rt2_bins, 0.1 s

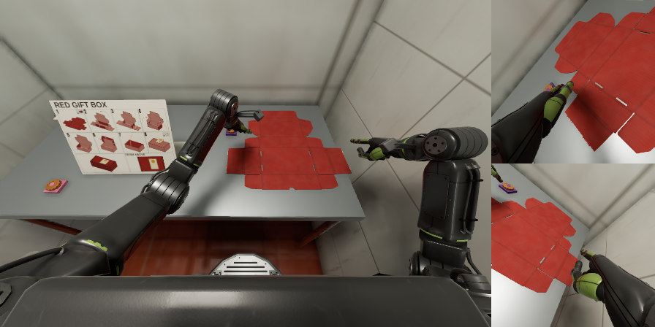R 419 -399 963, -5 3 -100, 100 -1 -5, 0, tips 32 84 88, 26 141 101, 5 40 64, -10 38 59, -21 38 54. L 549 35 910, -30 8 -95, -92 22 31, 30, tips 56 -104 74, 27 -144 97, 4 -153 102, -18 -145 97, -39 -121 88. Base. Head 0 54. Camera 96 -2 1406, 59 0 -81, 0 -100 0

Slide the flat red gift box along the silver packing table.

0 139 123 124 129 132 130 255 128 128 128 128 128 128 128 128 128 128 128 128 128 128 128 128 128 128 128 128 128 175 128 128 128 128 128 128 128 128 128 128 128 128 128 128 128 128 128 128 128 128
